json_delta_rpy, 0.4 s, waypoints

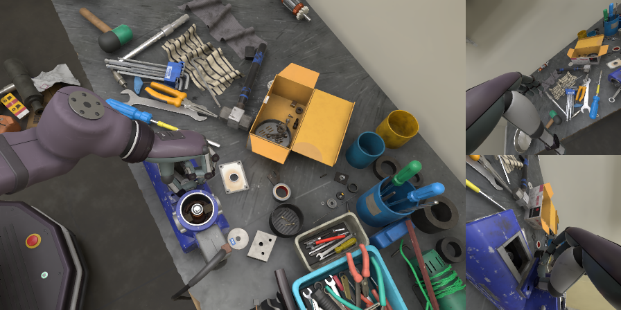R 703 -207 104, 11 -58 -81, 99 14 4, 0, tips 17 31 120, 17 49 123, 7 37 66, -9 36 57, -23 35 52. L 611 174 333, 0 0 -100, -100 0 0, 114, tips 15 24 137, 21 -109 141, 4 -109 140, -13 -110 136, -28 -111 118. Camera 622 -392 690, 26 33 -91, 87 -49 7

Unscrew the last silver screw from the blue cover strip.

{"right": {"position": {"x": -1.0, "y": 1.2, "z": -3.9}, "rotation": {"roll": 0.4, "pitch": 0.6, "yaw": 10.7}, "grip": 0.02, "thumb": {"thumb_x": -0.9, "thumb_y": -4.9, "thumb_z": 1.1}, "index": {"index_x": -0.7, "index_y": 4.1, "index_z": 0.4}, "middle": {"middle_x": 0.0, "middle_y": -0.7, "middle_z": 0.4}, "ring": {"ring_x": 0.0, "ring_y": -0.7, "ring_z": 0.4}, "little": {"little_x": -0.1, "little_y": -0.7, "little_z": 0.6}}, "left": {"position": {"x": 0.0, "y": 0.0, "z": -0.1}, "rotation": {"roll": 0.0, "pitch": -0.1, "yaw": 0.0}}}
